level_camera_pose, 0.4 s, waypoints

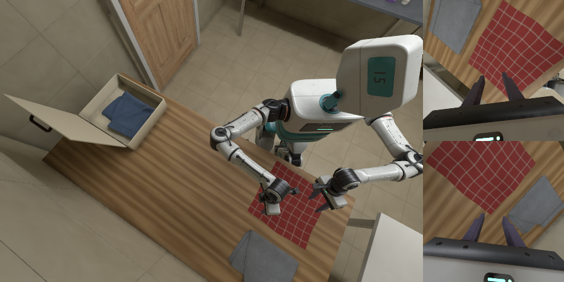R 227 935 13, 1 98 -19, 0 -19 -98, 52. L 468 936 19, -2 95 -31, -20 30 93, 51. Base. Camera 1119, -1 94 33, 100 1 0
R557734253501598481500481402052 L617734255498595469480530593051 B500500500

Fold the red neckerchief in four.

R566749271498600493463493407052 L629746245494599489526512596051
